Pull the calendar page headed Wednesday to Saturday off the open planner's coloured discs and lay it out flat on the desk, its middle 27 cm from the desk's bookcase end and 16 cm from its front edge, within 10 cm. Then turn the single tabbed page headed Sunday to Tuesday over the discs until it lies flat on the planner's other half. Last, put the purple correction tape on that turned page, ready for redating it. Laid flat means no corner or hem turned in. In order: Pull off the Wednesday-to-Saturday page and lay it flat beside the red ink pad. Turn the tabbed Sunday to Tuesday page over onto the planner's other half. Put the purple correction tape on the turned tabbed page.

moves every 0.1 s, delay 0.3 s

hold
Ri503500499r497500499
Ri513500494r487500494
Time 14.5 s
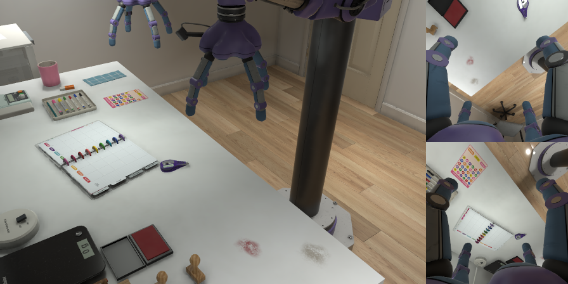C533 R436601581500600500559500419195t500390679i609500679m500609679r391500679 L509598456500600500441500580195t500610679i610500679m500390679r390500679

Ri523500489r477500489
Ri530500482r470500482
Ri521500487r479500487
Ri514500489r486500489
hold
Ri503500497r497500497
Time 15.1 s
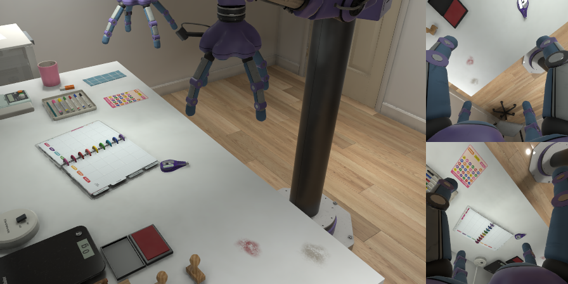C533 R436601581500600500559500419195t500390679i640500663m500609679r360500663 L509598456500600500441500580195t500610679i610500679m500390679r390500679

Rt500501500m500499500
R497504499498501499500t500512500m500488500 L503501497
R491509496495502497500t500512500 L507501491500499500500
R485516493491504495500t500510499m500489499 L513503484500497499500
R480520491488505494500t500506500m500490500 L519504477499496498500
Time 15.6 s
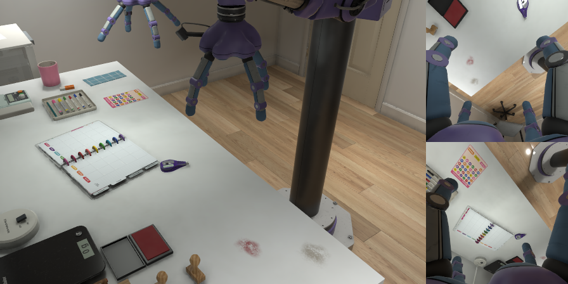C533 R436602581501600499559499419191t500395679i646500658m500605679r354500658 L510598455500600500441500581195t500610679i610500679m500390679r390500679

R478524489485506494500t500505500m500489500 L524504472499495498500
R477527487484506494500t500505500m500488500 L527503469499494498500
R477528487483507495500t500507500m500489500 L530504468499494498500
R477527487484507496500t500508500m500489500 L530504469498494498500
R479526488484508497500t500508500m500488500 L531504470498494498500
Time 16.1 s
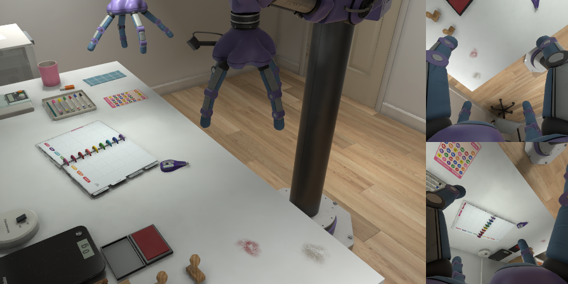C533 R427612576510597477550475417158t500408679i646500657m500586679r354500657 L520600443503600499435502576195t500610679i610500679m500390679r390500679

R481526488484508498500t500508500m500488500 L532503470499494498500
R481525490484509499500t500508500m500488500 L534503470499494498500
R483524490483510499500t500508500m500488500 L534502470499494498500
R484522491483511500500t500508500m500488500 L535502472498494498500
R485520491484511500500t500508500m500488500 L536501472498494498500
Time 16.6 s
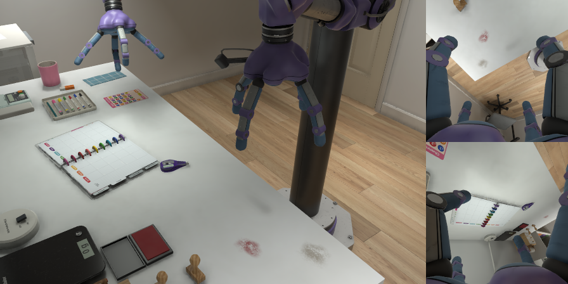C533 R417626569511585449537449422127t500421679i646500657m500568679r354500657 L537602427506600497427506568195t500610679i610500679m500390679r390500679

R486518492485511500500t500511500m500488500 L537501473499494498500
R487517492485512501500t500512500m500487500 L537501473499493498500
R489515493486513501500t500512500m500487500 L538501474498493498500
R490512493486514501500t500512500m500494500 L538500475498494497500
R490510494487514501500t500512500m500495500 L538499477499494497500
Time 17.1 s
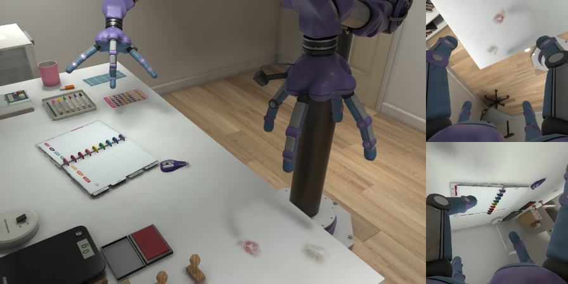C533 R408636563498566425521427435089t500439679i646500657m500548679r354500657 L558603412510599496419510558195t500610679i610500679m500390679r390500679

R491508494488515501500t500513500 L539499477499494498500
R493507494488516501500t500502499m500495499 L538499479498494498500
R494506495489516501500t500509496i496500504m500485494r504500504 L535499481498495498500
R494505496490516500500t500503499i500500501m500497499r500500501 L529499485499496498500
R495503496491517499500t500510498i496500503m500490496r504500503 L523499489499497499500
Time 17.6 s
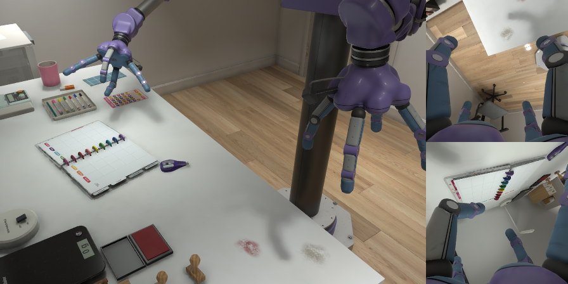C533 R403640560476547415506414450066t500454678i646500658m500539679r354500657 L578602400514599495414515549195t500610679i610500679m500390679r390500679

R496502495492517498500t500514496i495500504m500484493r505500504 L515499493500498499500
R497501496492517497500t500499502i503500498m500508503r498500498
R499500496493518497500i503500497r497500497 L501500499500499500500
R501500496495518495500i505500496
R503501496496517493500i505500496r497500497
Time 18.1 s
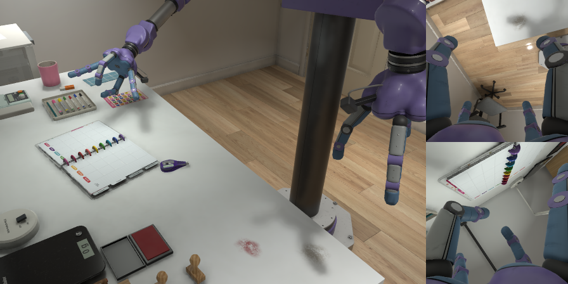C533 R399641558454537419492408463039t500467675i638500664m500525673r362500665 L587602396516599495412517545195t500610679i610500679m500390679r390500679

R504501495497517492500i508500493m500502500r495500496
R506500495498517491500i505500496
R507500494500516490500r494500495
R508500494501515488500r495500496
R508500493502513487500r496500496
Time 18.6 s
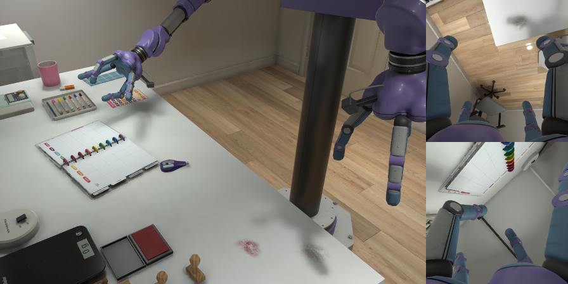C533 R400641557436539434470408475062t500459679i645500658m500541679r360500663 L587602396516599495412517545195t500610679i610500679m500390679r390500679

R506500493503512486500r497500497
R503500493505511486500
R500500493505510485500
R496501494506510484500
R491503496506509484500
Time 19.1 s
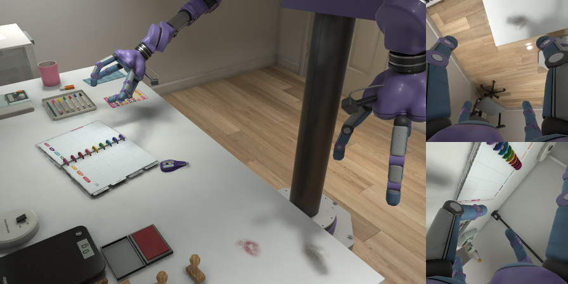C533 R403642554433557452445419481062t500459679i646500658m500541679r355500658 L587602396516599495412517545195t500610679i610500679m500390679r390500679

R486504497506509484500
R483506499506509484500
R481508500506508484500
R481510501506508484500
R483512502505508483500
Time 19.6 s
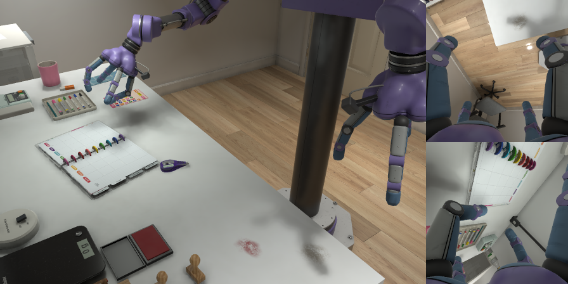C533 R398645552448580470420442485062t500459679i646500658m500541679r354500658 L587602396516599495412517545195t500610679i610500679m500390679r390500679

R485513502505508483500
R488515502505507483500
R493516501504506483500
R498517501504506483500
R503517501504505483500
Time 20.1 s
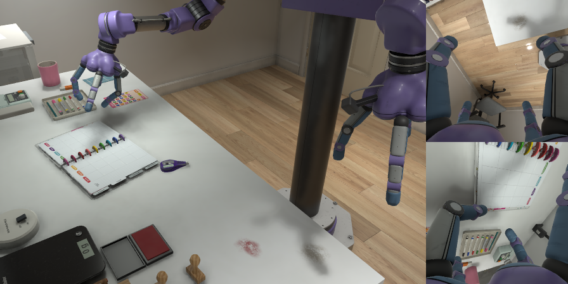C533 R391652554472595483405471493062t500459679i646500658m500541679r354500658 L587602396516599495412517545195t500610679i610500679m500390679r390500679

R507516500504505484500
R510514499503504485500
R510511498502503488500
R508507498502501492500
R505503499
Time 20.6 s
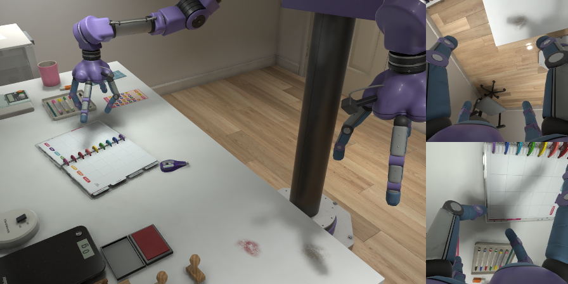C533 R394660554498599490400498500062t500459679i646500658m500541679r354500658 L587602396516599495412517545195t500610679i610500679m500390679r390500679

hold
R500500501500500500500
hold
R500501500
R500506500500501500500
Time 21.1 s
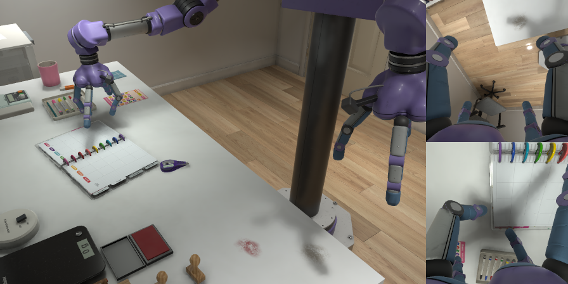C533 R397662554505600491400505501062t500459679i646500658m500541679r354500658 L587602396516599495412517545195t500610679i610500679m500390679r390500679

R500512499
R501517499
R501518500
R501515500
R499510500
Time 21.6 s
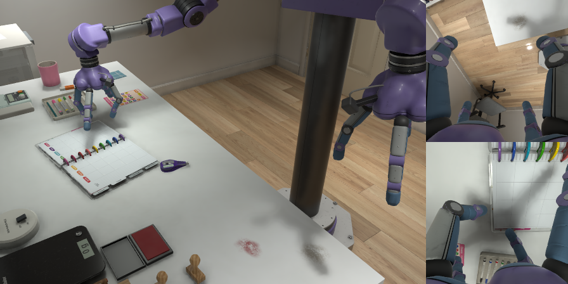C533 R397666554505599491400505501062t500459679i646500658m500541679r354500658 L587602396516599495412517545195t500610679i610500679m500390679r390500679

R500506500
hold
hold
hold
hold
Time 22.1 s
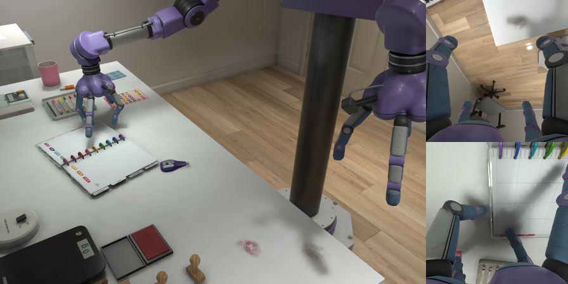C533 R397671554505599491400505501062t500459679i646500658m500541679r354500658 L587602396516599495412517545195t500610679i610500679m500390679r390500679

R500502500
R500503500
R500504499
R501504499
R503504497
R505503496
R507503494m501502502
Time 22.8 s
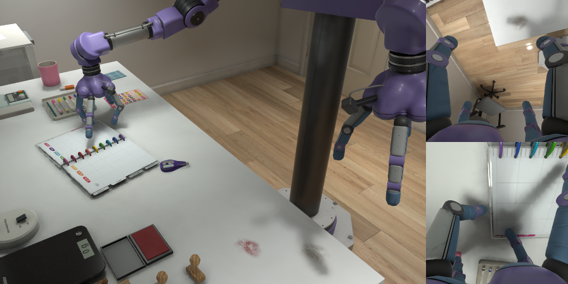C533 R397672553504600491400505501061t500459679i646500658m500540678r354500658 L587602396516599495412517545195t500610679i610500679m500390679r390500679

R508503493m502502502
R508503493
R508504493m503502502
R509504493
R508504494
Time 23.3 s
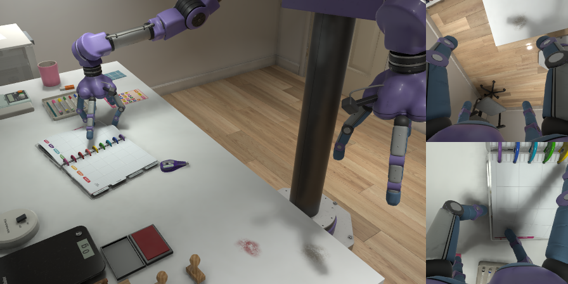C533 R399672551504600491400504502062t500459679i646500658m498540679r354500658 L587602396516599495412517545195t500610679i610500679m500390679r390500679

Rm503502501
hold
Rm504502501
hold
Rt500503500m502498501
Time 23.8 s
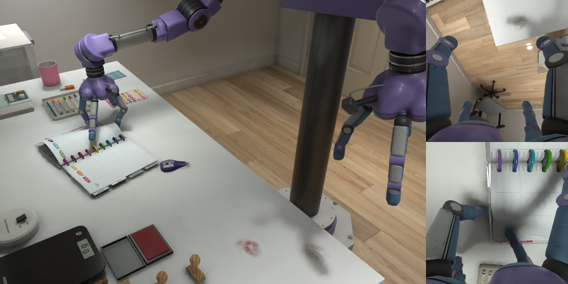C533 R401672549503600492400504502062t500459679i646500658m499541679r354500658 L587602396516599495412517545195t500610679i610500679m500390679r390500679

R501504499t500505498i498500501m501494498r501500501
R500504499t500511496i494500505m500484494r507500506
R499503500t500518492i492500506m500474488
R498501500t500518491i492500506m500474487r508500506
R497500500t500515493i492500506m500480490r508500506
R497500500t500511495i492500505m500486493r508500506
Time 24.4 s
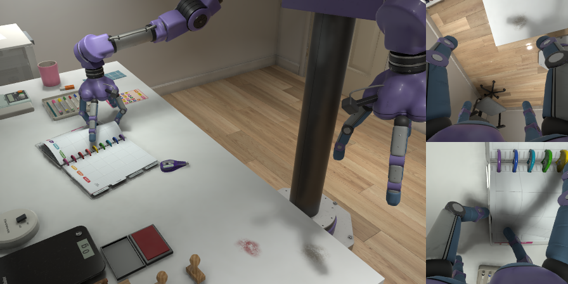C533 R401673549505600491400505501034t500471674i641500662m500525673r359500662 L587602396516599495412517545195t500610679i610500679m500390679r390500679

R496500500t500508498i492500505m500491497r508500505
R496500500t500507499i492500505m500492498r508500505
R497500500t500507500i492500505m500493500r508500505
R497500500t500506500i493500504m500496502r507500504
R496500500t500503501i501500500m500500504r500500499
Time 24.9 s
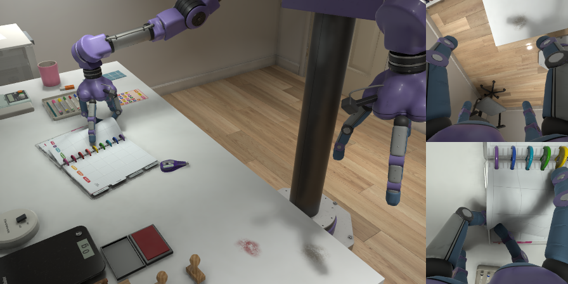C533 R399673549505599491400505502000t500487669i629500670m500504664r371500670 L587602396516599495412517545195t500610679i610500679m500390679r390500679

R497500500t500501505i521500485m500516511r478500485
R498499500501499504500t500513498i517500489m500501502r482500488
R500496499501498509500t500522491i504500498m500484490r496500497
R502495498501497513500t500524486i492500506m500473481r506500504
R502493498501496515500i492500506m500472480r504500503
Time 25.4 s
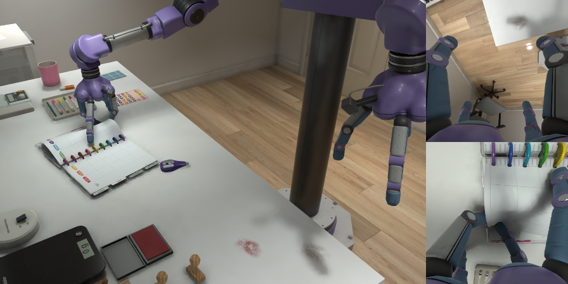C533 R397672549503600492400503501001t500491675i639500663m500511673r359500662 L587602396516599495412517545195t500610679i610500679m500390679r390500679

R502493498502495516500t500521485i492500505m500470478r501500500
R502493498502495517500i492500505
R502493498502496517500i492500505r499500499
R503492498501496517500i492500505r497500498
R503493498501496516500i494500503
